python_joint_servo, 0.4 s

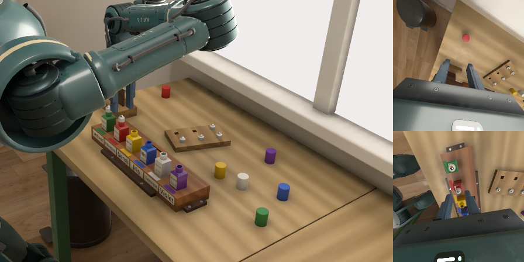R joints 109 10 -105 109 -75 74 3, 344 23 128, -1 -1 -100, 100 1 -1, 31. L joints 105 34 -106 71 -76 87 -131, 567 229 167, 0 0 -100, 23 -97 0, 40. Torso joints 366. Base. Camera -242 -943 699, 57 66 -49, 79 -61 7
right.servo_j([1.898, 0.183, -1.831, 1.895, -1.313, 1.295, 0.051])
right.gripper.move(0.031)
left.servo_j([1.835, 0.592, -1.852, 1.246, -1.325, 1.518, -2.290])
left.gripper.move(0.040)
torso.move(0.366)
base.move(0.000, 0.000, 0.000)

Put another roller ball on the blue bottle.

right.servo_j([1.899, 0.185, -1.847, 1.867, -1.308, 1.288, 0.017])
left.servo_j([1.831, 0.592, -1.853, 1.247, -1.327, 1.514, -2.290])
torso.move(0.368)
